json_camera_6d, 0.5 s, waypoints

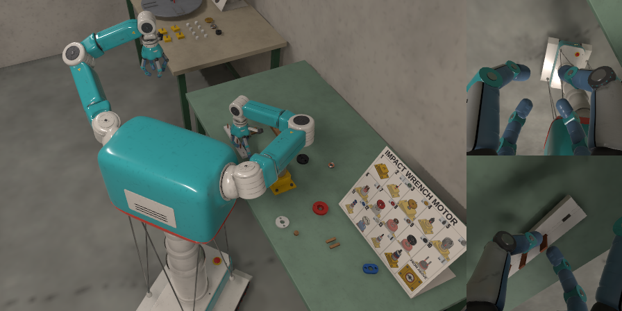R 32 -49 1809, 2 68 73, -92 31 -26, 11, tips 0 -12 123, 96 0 109, 0 12 123, -96 0 109. L -314 -344 1691, 3 68 73, 87 -38 32, 43, tips 0 28 123, 28 0 123, 0 -28 123, -29 0 123. Base. Camera 1329, -2 -68 -73
{"right": {"position": [0.032, -0.049, 1.809], "rotation": [0.399, 0.665, -0.631, -0.917, 0.305, -0.258], "gripper": 0.011, "thumb": [0.000, -0.012, 0.123], "index": [0.096, 0.000, 0.109], "middle": [0.000, 0.012, 0.123], "ring": [-0.096, 0.000, 0.109]}, "left": {"position": [-0.314, -0.344, 1.691], "rotation": [-0.492, -0.627, 0.603, 0.870, -0.375, 0.320], "gripper": 0.043, "thumb": [0.000, 0.028, 0.123], "index": [0.028, 0.000, 0.123], "middle": [0.000, -0.028, 0.123], "ring": [-0.029, 0.000, 0.123]}, "base": [0.000, 0.000, 0.000]}

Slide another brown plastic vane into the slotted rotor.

{"right": {"position": [0.032, -0.049, 1.809], "rotation": [0.399, 0.665, -0.631, -0.917, 0.305, -0.258], "gripper": 0.000, "thumb": [0.000, -0.004, 0.123], "index": [0.096, 0.000, 0.109], "middle": [0.000, 0.003, 0.123], "ring": [-0.095, 0.000, 0.109]}, "left": {"position": [-0.314, -0.344, 1.691], "rotation": [-0.492, -0.627, 0.603, 0.870, -0.375, 0.320], "gripper": 0.044, "thumb": [0.000, 0.029, 0.123], "index": [0.029, 0.000, 0.123], "middle": [0.000, -0.029, 0.123], "ring": [-0.029, 0.000, 0.124]}, "base": [0.000, 0.000, 0.000]}
